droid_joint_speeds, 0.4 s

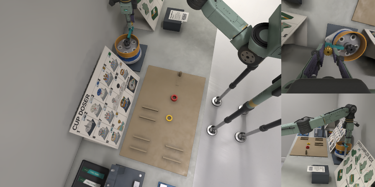R joints 32 107 -78 55 98 -109 -166, 854 -35 209, 0 0 -100, -21 98 0, 25. Torso joints 603. Base. Camera 533 627 961, 17 -35 -92, -95 -30 -7

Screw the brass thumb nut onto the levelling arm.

[0.02, -0.04, 0.00, 0.05, -0.02, 0.02, 0.02, 0.85, 0.000, 0.000, 0.000, 0.000]
